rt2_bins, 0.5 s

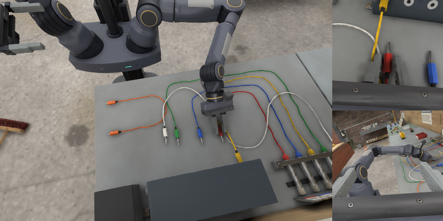R 318 -101 1195, -7 100 -7, 97 5 -22, 110. L 571 426 880, 81 11 -58, 14 -99 0, 22. Camera 737 206 1495, -40 3 -91, 11 99 -2

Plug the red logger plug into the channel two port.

0 128 128 128 128 128 128 0 127 128 132 128 128 128 255
